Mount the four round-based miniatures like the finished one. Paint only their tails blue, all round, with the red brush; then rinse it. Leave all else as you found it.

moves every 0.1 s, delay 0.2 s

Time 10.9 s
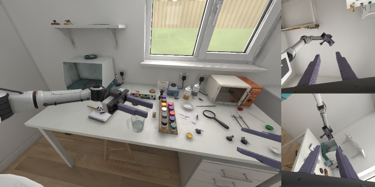C533 R570569293410500544528423557046e624570189 L509569323590500456544501590046e391551306 E526533

E483501
E456501
E423502
E393502
E371502
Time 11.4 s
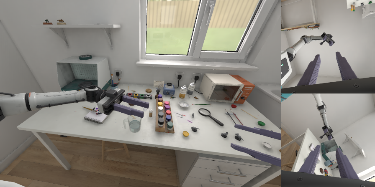C533 R565569298407500538524423559046e627570198 L502569324593500462538501593046e386551299 E522533

E361502
E364502
E380502
E408501
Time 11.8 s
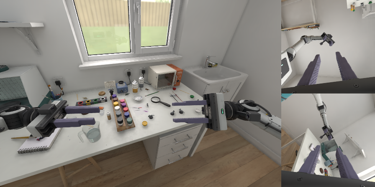C533 R522569321401500487492423564046e625570264 L454569312599500513487501599046e366551234 E493534

E444501
hold
hold
hold
